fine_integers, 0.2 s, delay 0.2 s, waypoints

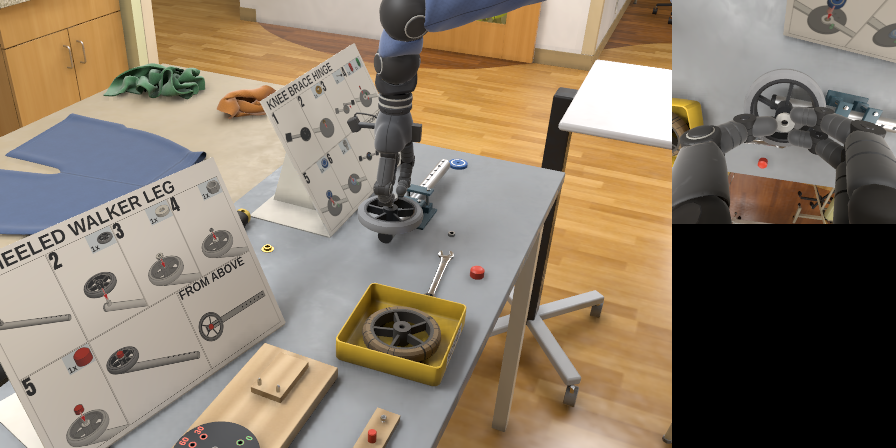R 796 -253 930, -1 0 -100, 37 -93 -1, 13, tips 0 -19 159, 15 16 160, -15 16 160. Base. Camera 116 740 1585, 55 -66 -51, -77 -64 1
79641,-25297,93035,-30825,-5877,141,1296,0,-1943,15880,1517,1620,16028,-1517,1586,16004,0,0,0

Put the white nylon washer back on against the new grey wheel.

79661,-25375,92432,-30903,-5899,17,0,0,-1364,15610,1517,1184,15770,-1517,1174,15772,-67,3,0
